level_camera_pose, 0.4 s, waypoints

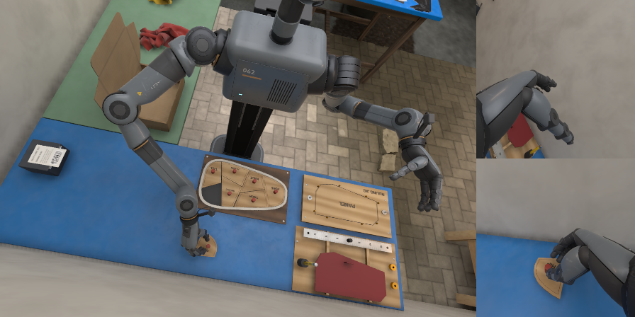R -7 938 17, 48 86 -18, -37 1 -93, 23, tips 17 28 124, 25 67 124, 6 66 125, -13 40 66. L 544 531 144, -65 11 -75, -76 -2 66, 96, tips 17 13 122, 29 -106 123, 6 -107 125, -18 -107 121. Base. Camera 992, 12 92 37, 99 -13 0
R498735254548586482463501407023t500500500i500500500m500500500r500500500 L636633286435511425424498566096t500500500i500500500m500500500r500500500 B500500500

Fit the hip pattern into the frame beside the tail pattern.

R501741253548586482463501407009t500508500i500494500m500492500r500500499
